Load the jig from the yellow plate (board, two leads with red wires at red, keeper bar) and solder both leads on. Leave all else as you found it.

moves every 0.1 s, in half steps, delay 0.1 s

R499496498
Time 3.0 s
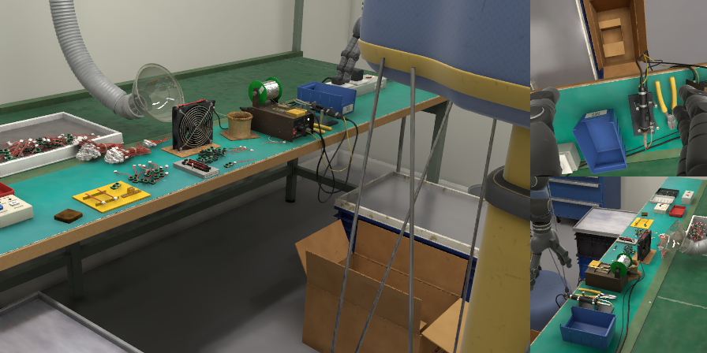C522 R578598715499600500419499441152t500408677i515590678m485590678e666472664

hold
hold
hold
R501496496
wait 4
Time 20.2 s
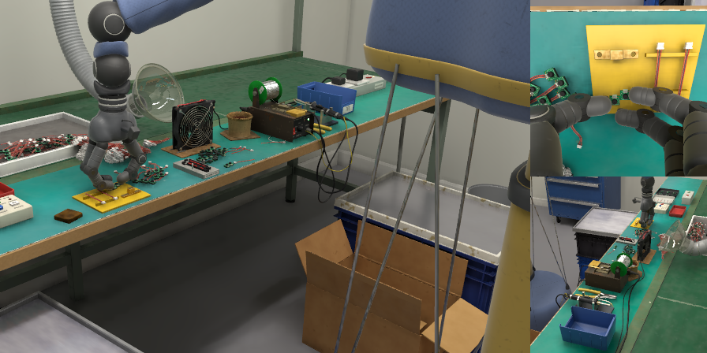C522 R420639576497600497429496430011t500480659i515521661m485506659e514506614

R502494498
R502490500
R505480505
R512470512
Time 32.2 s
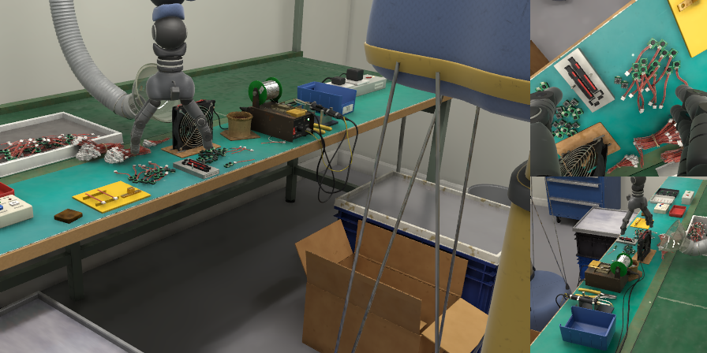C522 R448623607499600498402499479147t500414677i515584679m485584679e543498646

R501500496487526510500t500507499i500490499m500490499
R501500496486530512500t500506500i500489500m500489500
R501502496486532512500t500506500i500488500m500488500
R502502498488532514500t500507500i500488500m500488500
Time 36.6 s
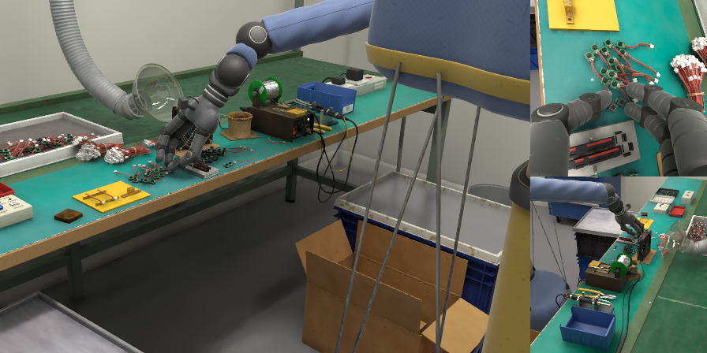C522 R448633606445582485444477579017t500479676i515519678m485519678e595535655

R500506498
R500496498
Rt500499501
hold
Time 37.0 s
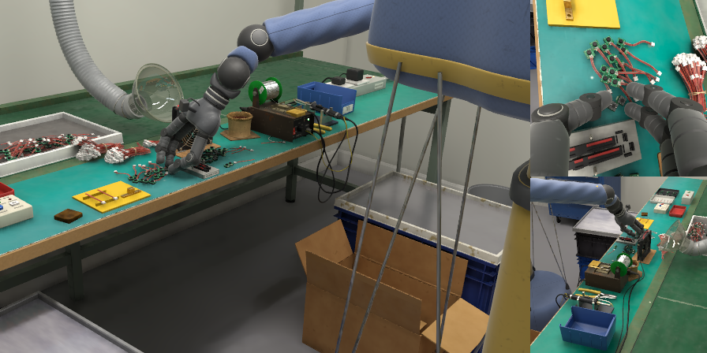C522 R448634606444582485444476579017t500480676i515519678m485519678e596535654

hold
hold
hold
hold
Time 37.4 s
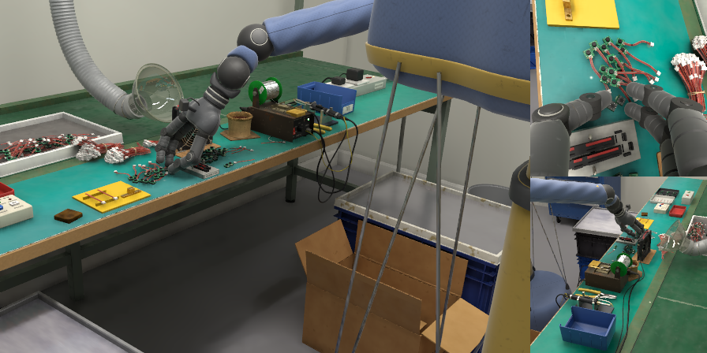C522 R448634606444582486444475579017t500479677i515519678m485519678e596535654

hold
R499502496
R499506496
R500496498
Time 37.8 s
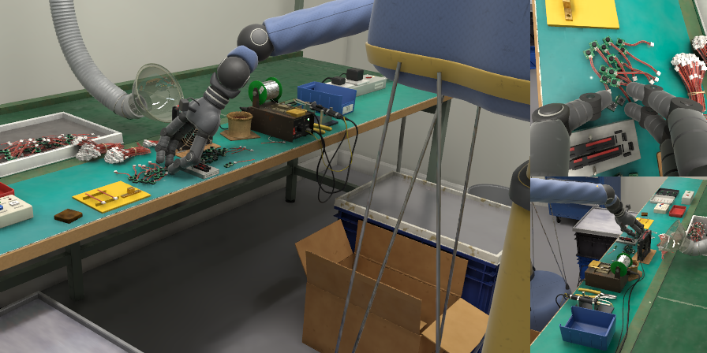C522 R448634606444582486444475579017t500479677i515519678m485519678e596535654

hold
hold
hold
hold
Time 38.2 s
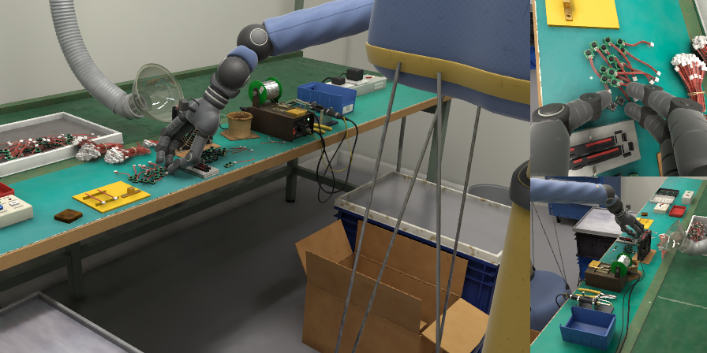C522 R448634606444582486444475579017t500479677i515519678m485519678e596535654

hold
hold
R500498498
R500502498
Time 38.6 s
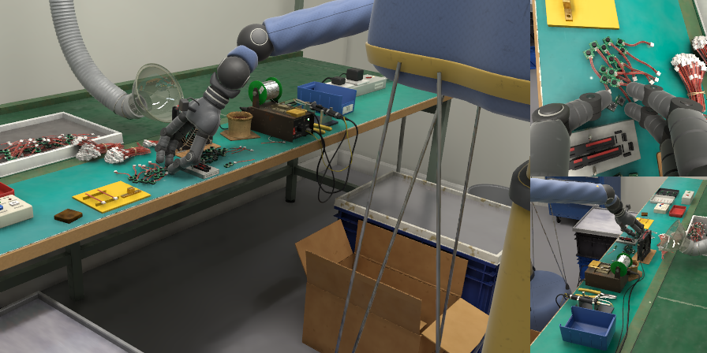C522 R448634606444582486444475579017t500479677i515519678m485519678e596535654

R500504498
R500496498
hold
hold
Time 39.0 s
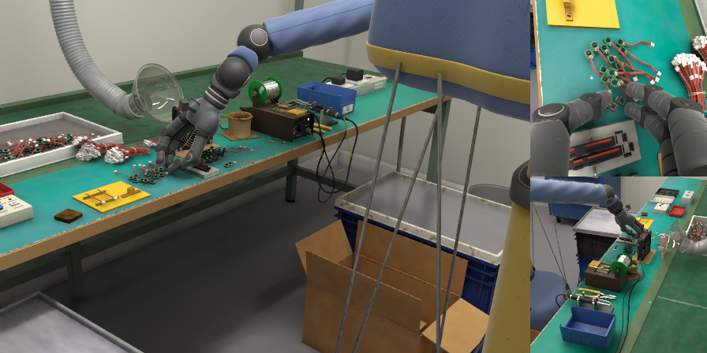C522 R448634606444582486444476579017t500479677i515519678m485519678e596536654

hold
hold
hold
hold
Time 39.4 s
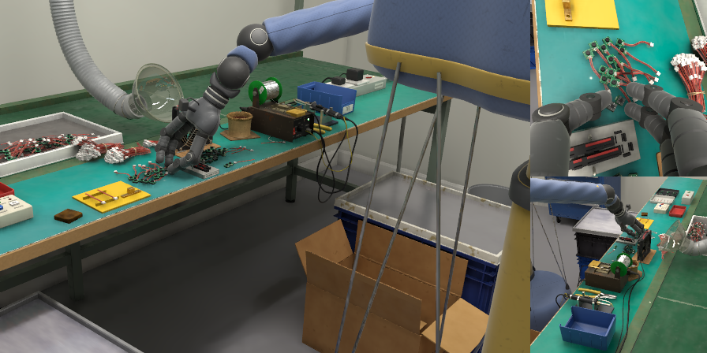C522 R448634606444582486444475579017t500479677i515519678m485519678e596536654

hold
hold
hold
hold
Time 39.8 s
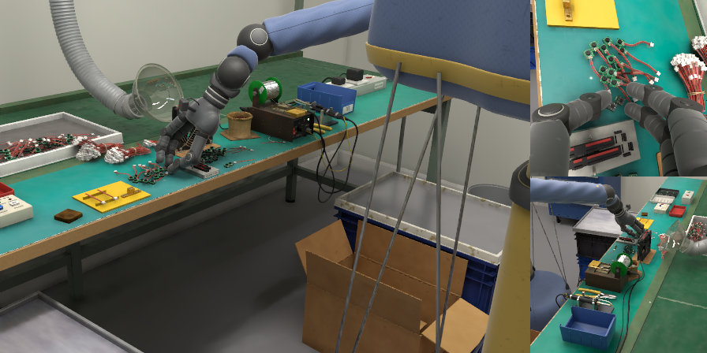C522 R448634606444582486444475579017t500479677i515519678m485519678e596536654

hold
hold
hold
hold
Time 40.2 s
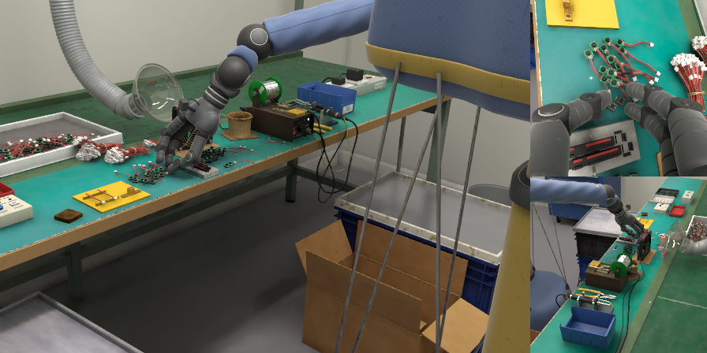C522 R448634606444582486444475579017t500479677i515519678m485519678e596536654

hold
hold
hold
hold
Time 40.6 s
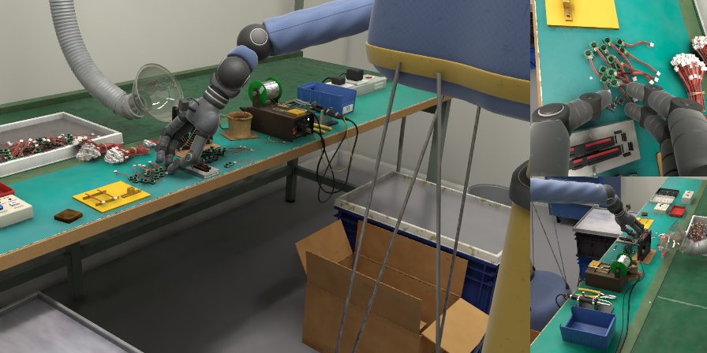C522 R448634606444582486444475579017t500479677i515519678m485519678e596536654

hold
hold
hold
hold
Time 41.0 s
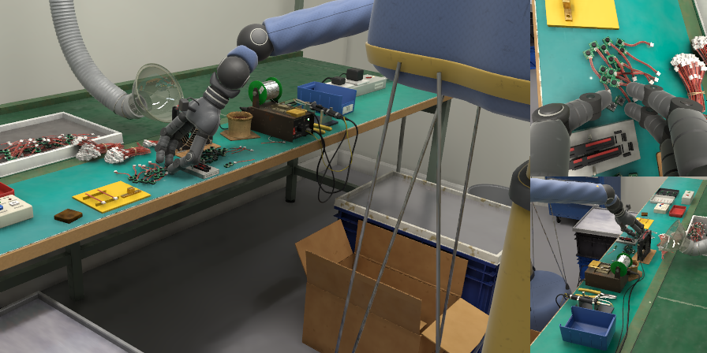C522 R448634606444582486444475579017t500479677i515519678m485519678e596536654

hold
hold
hold
hold
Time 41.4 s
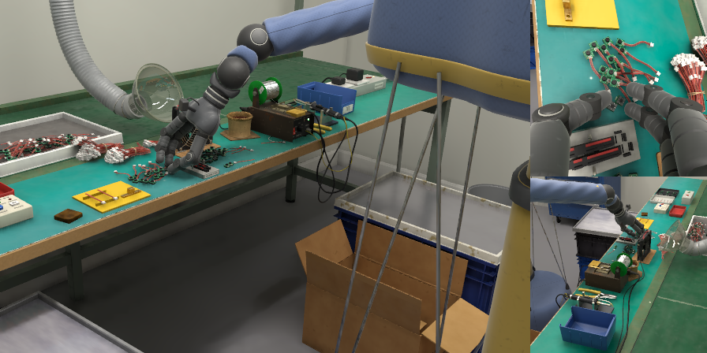C522 R448634606444582486444475579017t500479677i515519678m485519678e596536654

hold
R500500498
hold
hold
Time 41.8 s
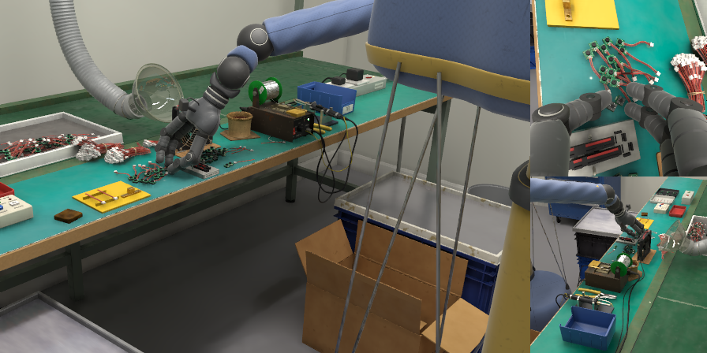C522 R448634606444582486444475579017t500479677i515519678m485519678e596536654

hold
hold
hold
hold
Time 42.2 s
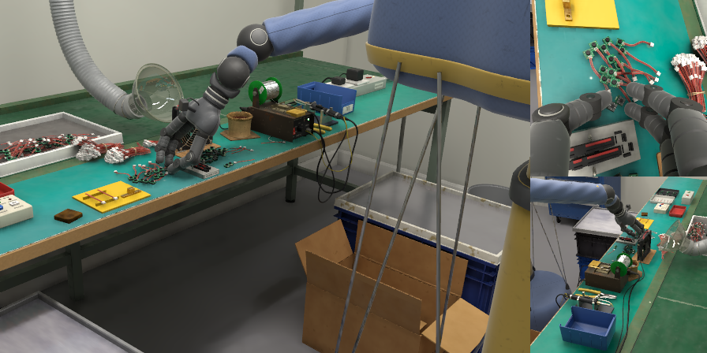C522 R448634606444582486444475579017t500479677i515519678m485519678e596536654

hold
hold
hold
hold
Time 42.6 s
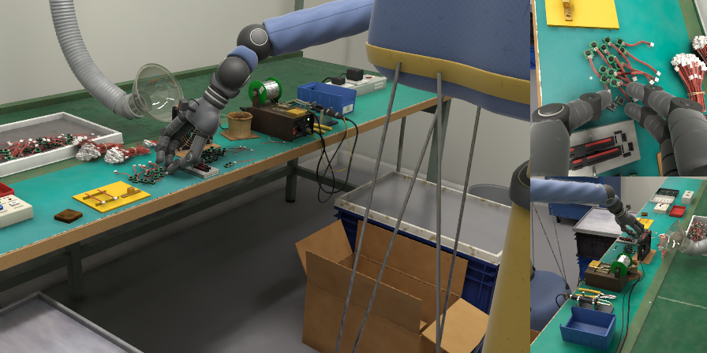C522 R448634606444582486444475579017t500479677i515519678m485519678e596536654

hold
hold
hold
hold
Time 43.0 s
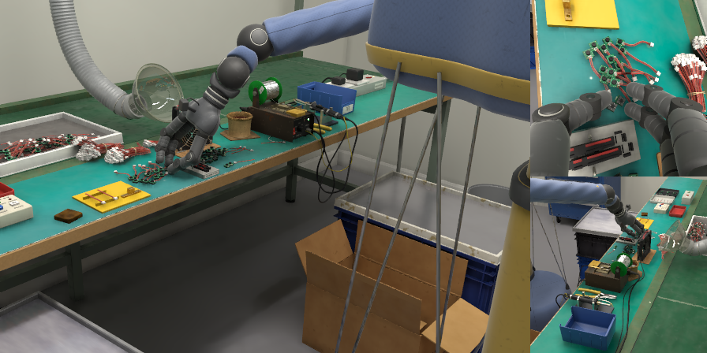C522 R448634606444582486444476579017t500479677i515519678m485519678e596536654

hold
hold
hold
hold
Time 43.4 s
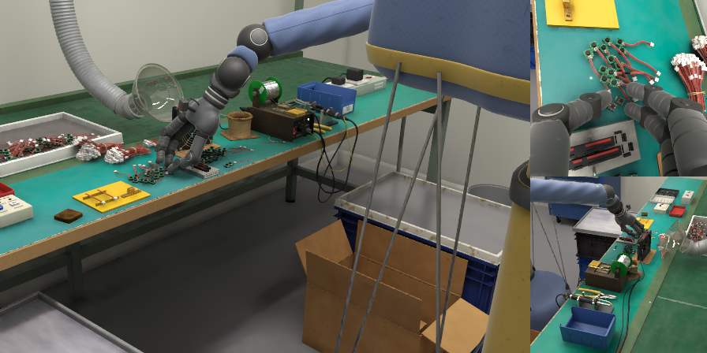C522 R448634606444582486444476579017t500479677i515519678m485519678e596536654

hold
hold
hold
hold
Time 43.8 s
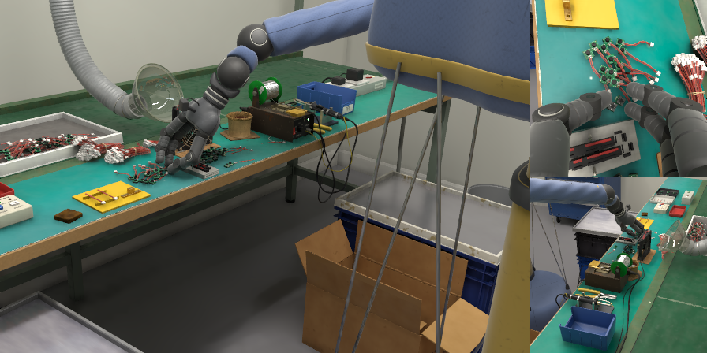C522 R448634606444582486444476579017t500479677i515519678m485519678e596536654

hold
hold
Rt500501500i500499500m500499500
Rt500505500i500495500m500495500
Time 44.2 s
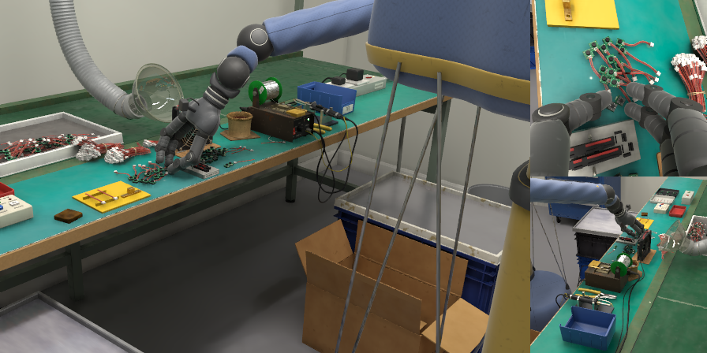C522 R448634606444582486444476579017t500479677i515519678m485519678e596536654

hold
Rt500505500i500495500m500495500
Rt500505500i500495500m500495500
Rt500505500i500495500m500499500
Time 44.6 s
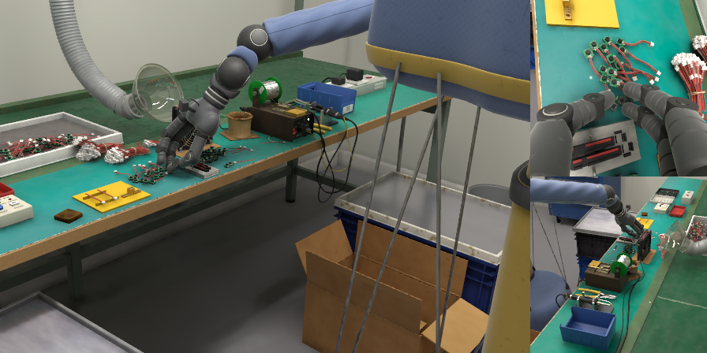C522 R448634606444582486444475579008t500484677i515515678m485515678e596536654

Rt500505500i500495500
Rt500503500i500498500m500498499
Rt500502499i500499499m500495499
Rt500502498i500499498m500495498
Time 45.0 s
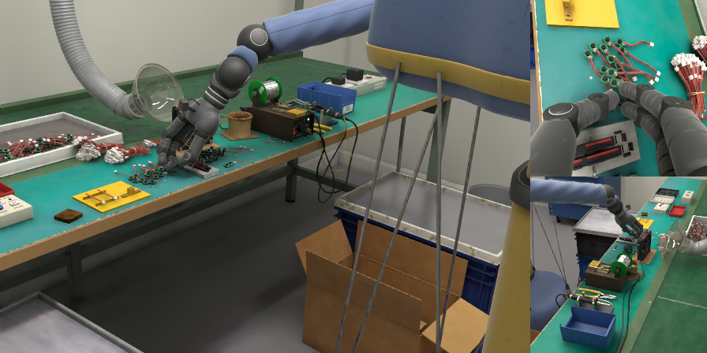C522 R448634606444582486444475579000t500490677i515509678m485514678e596536654

Rt500503499i500497499m500494499
Rm500495499
hold
hold
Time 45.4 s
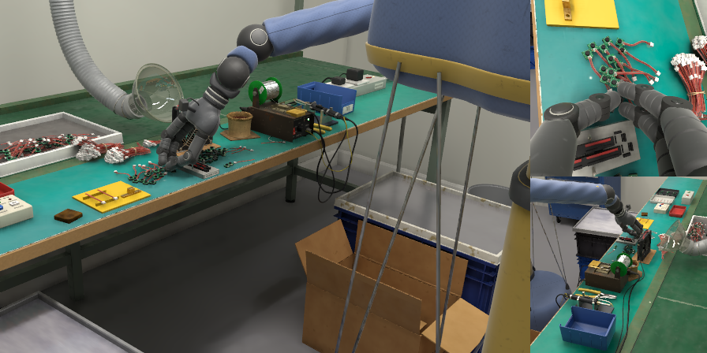C522 R448634606444582486444475579000t500492676i515507677m485511678e596536654

Rt500502499m500497499
Rt500501500
hold
hold
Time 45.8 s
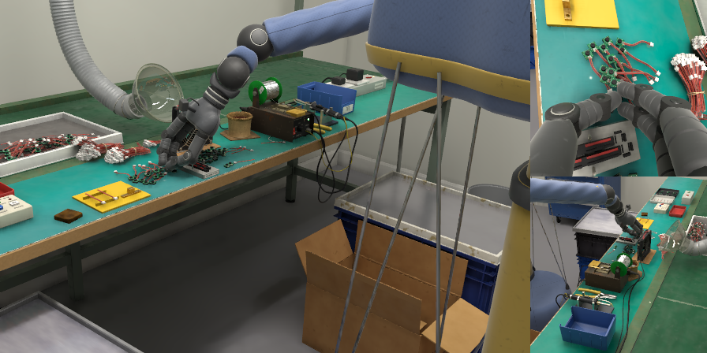C522 R448634606444582486444475579000t500492676i515507677m485510678e596536654

hold
R501496496
R503494493
R507492491
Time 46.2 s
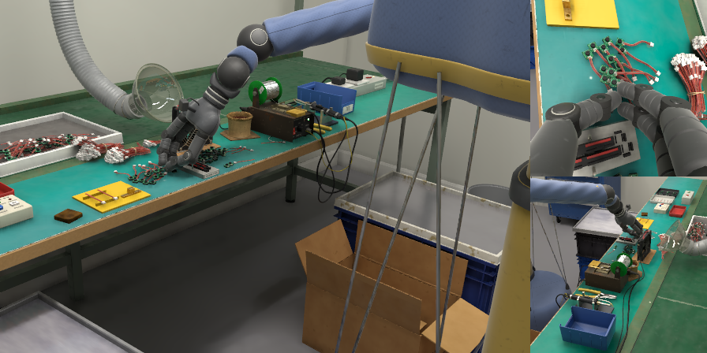C522 R448634606444582486444475579000t500492676i515507677m485509678e596536654

R512494486
R516496483m500499500
R519498481
R519498481
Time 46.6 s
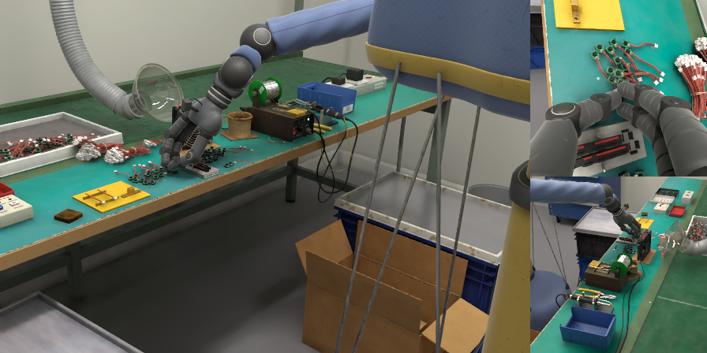C522 R450633604444582486444475579000t500492676i515507677m485508677e598536654

R519498479
R517498481
R514498484e507498503
R510498488
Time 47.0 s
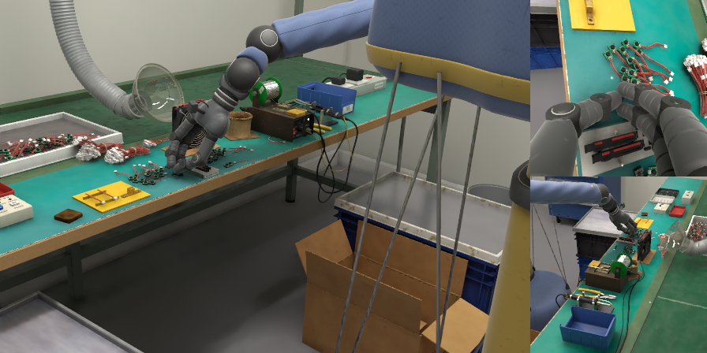C522 R454633600444582486444475579000t500492676i515507677m485508678e601537654

hold
hold
hold
hold
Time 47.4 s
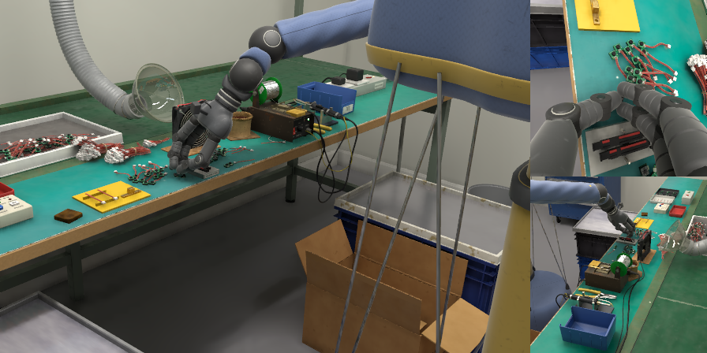C522 R456633599444582486444475579000t500492676i515507677m485508677e601537655

hold
hold
hold
hold
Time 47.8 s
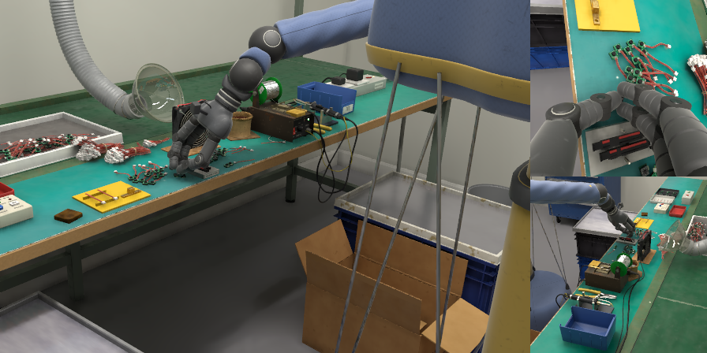C522 R456633599444582486444475579000t500492676i515507677m485508677e601537655

hold
R499500496500498500500
R499502494500490500500
R498502490500482500500
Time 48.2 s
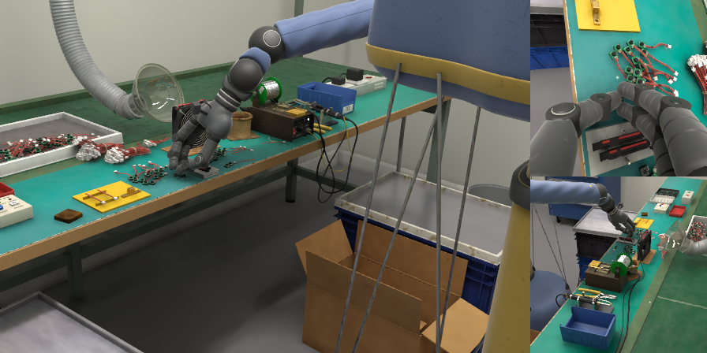C522 R456633599444582486444475579000t500492676i515507677m485508677e601537655

R496500486500474500500
R495500483500468498500
R493498483500466498500
R493498483500466500500e464478504
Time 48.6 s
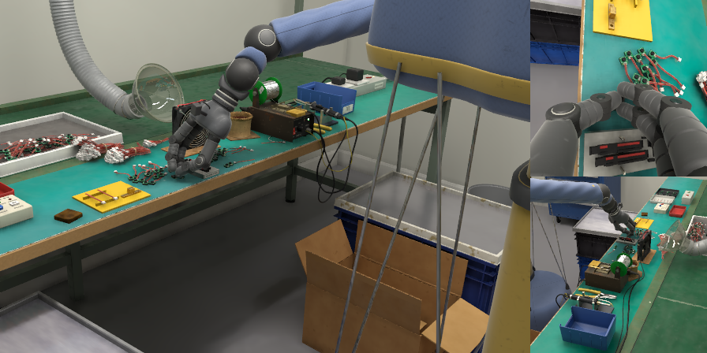C522 R455634596448582476430475567000t500492676i515507677m485508677e598535655

R493498483500464500500
R493498483500464498500
R491498483500466498500
R493498481500466498500t500501499i500498500m500499500
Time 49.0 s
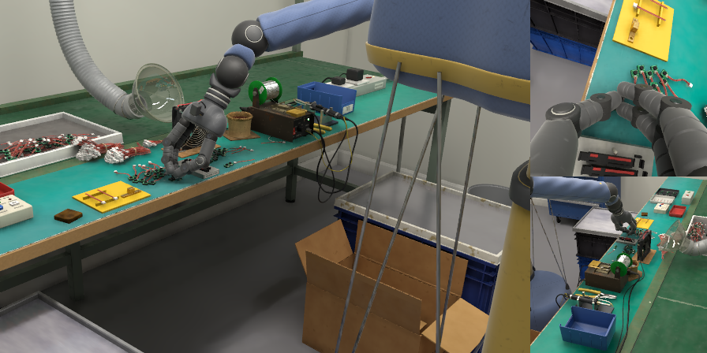C522 R454634593455582464416475547000t500492676i515507677m485508677e590530656

R493498481500466500500t500502499
R491498483500466500500e444476493
R491498483500466498500m500499500e436474490
R491498483500468498500e439476487
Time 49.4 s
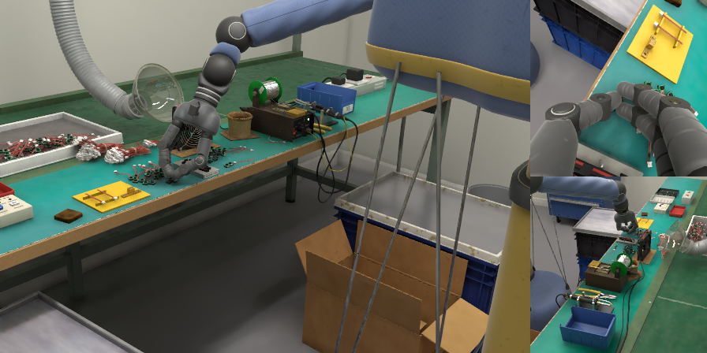C522 R452634589466582454406475525000t500492676i515507678m485507677e580526655

R494498485500472500500
R496498488500480500500
Rt500501500
hold
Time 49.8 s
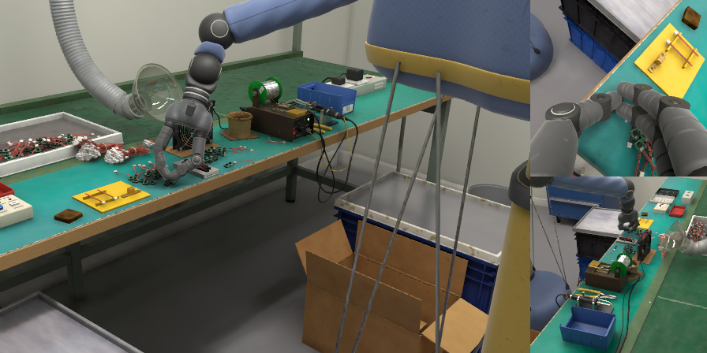C522 R451634586476582448403475506000t500493676i515507678m485507677e571522653

hold
hold
Rt500502499
hold
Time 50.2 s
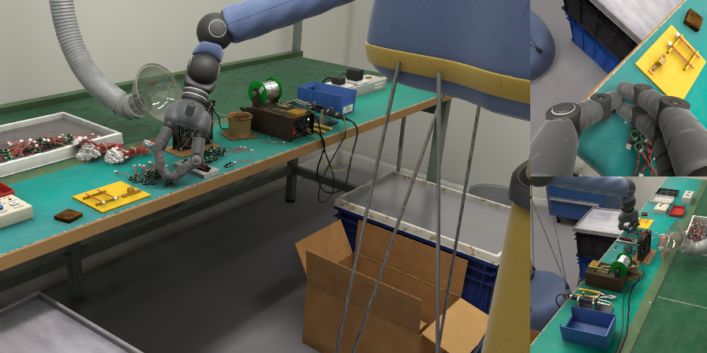C522 R451634586477582447403475505000t500492676i515507678m485507677e570522653

R499498496
hold
R499500496
hold
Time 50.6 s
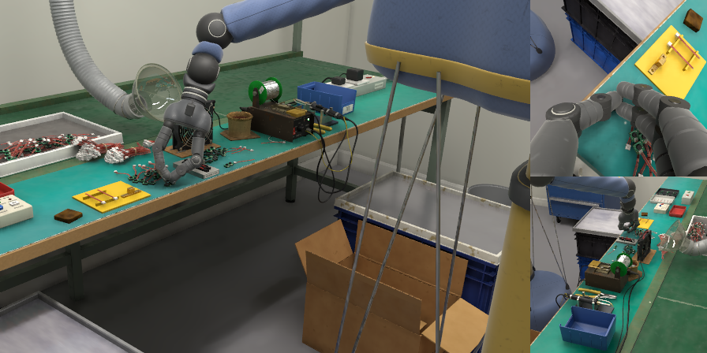C522 R451634586477582447403475505000t500493676i515507678m485507677e570522653

hold
hold
hold
Rm500499500
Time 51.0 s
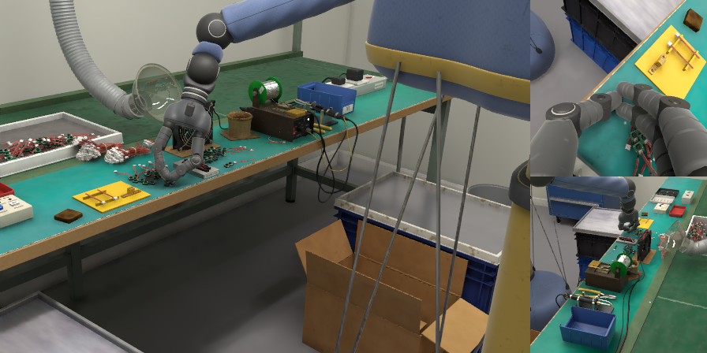C522 R451634586476582447403475505000t500493676i515507678m485507677e570522652

Rt500499500i500501500m500501500
R501498496t500493500i500507500m500507500
Rt500488501i500512501m500512501
R500496498t500488501i500512501m500512501
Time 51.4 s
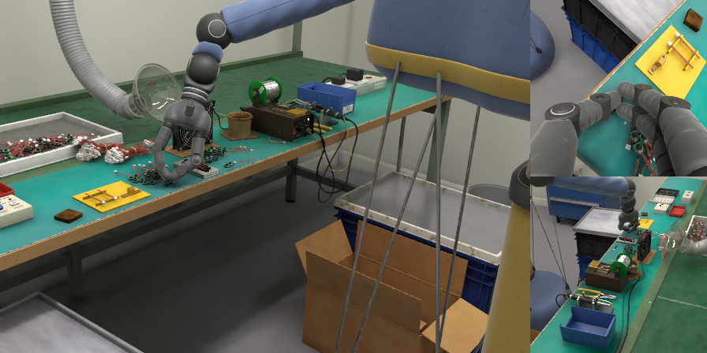C522 R451634586477582447403475505000t500491676i515508678m485508677e570522652

Ri500508500
R500498498502498500500m500503500
hold
R500498498500500500500
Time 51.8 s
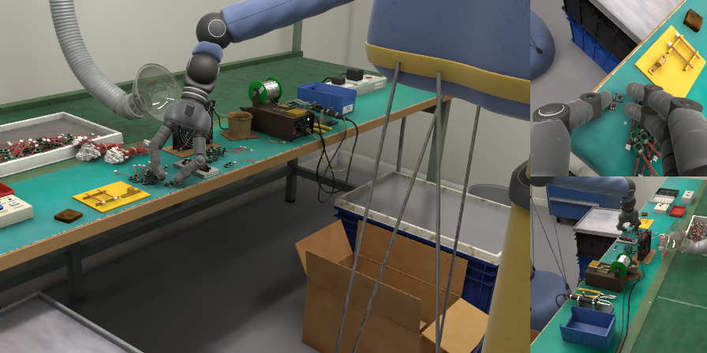C522 R451634586477582448403476505018t500479677i515520678m485520678e570522652

R500496498500498500500
R500494498502496500500
R499492496506488501500
R499490496512478502500
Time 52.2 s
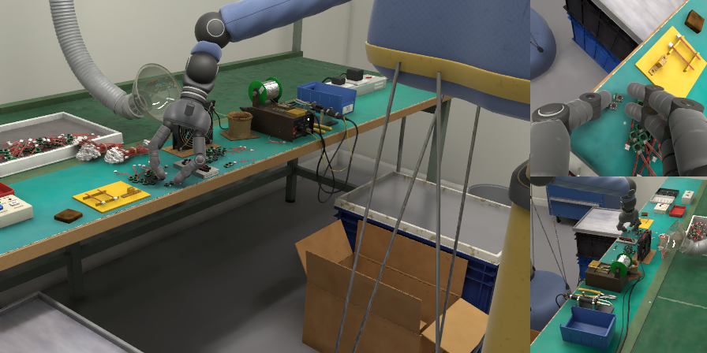C522 R451634586478582448403476503018t500479677i515520678m485520678e569521652

R498488498515470504500
R498488498517468503500
R500490498517468503500
R500490498517468503500e447460488
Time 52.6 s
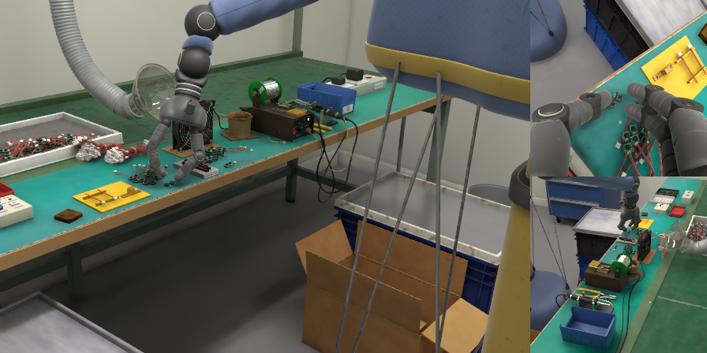C522 R451632586485587452405474482018t500479677i515520678m485520678e561515651

R498488498517468503500e449456488
R497488496519468503500
R499488496519468503500
R499488496517468503500
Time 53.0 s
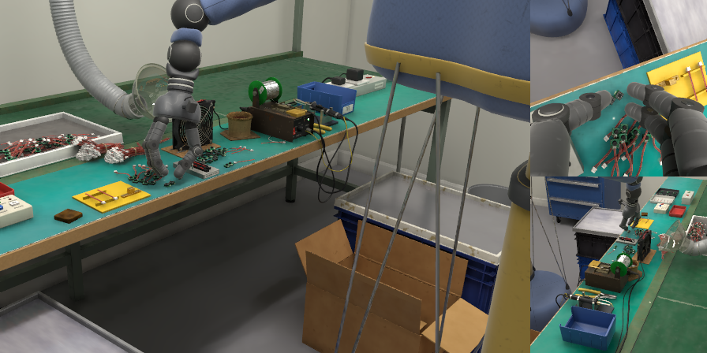C522 R451631586493592460413475457018t500479677i515520678m485520678e552506649

R499488496517468503500
R499488496517468503500
R499486494517468503500
R497486494516468501500
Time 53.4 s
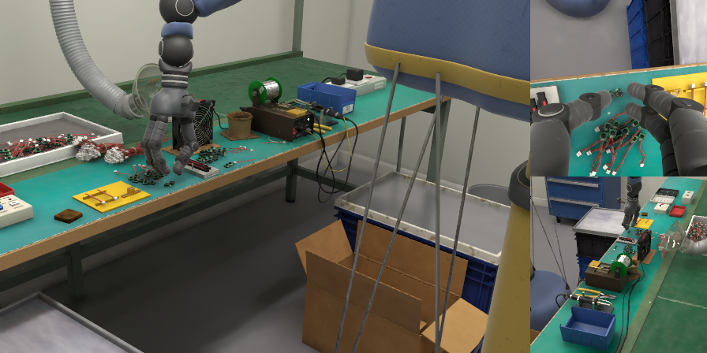C522 R451629585498596471427479435018t500479677i515520678m485520678e544499646

R497486496519468503500e456462477
R497486496519468503500e458460476
R499486496517468503500
R499486494517468503500
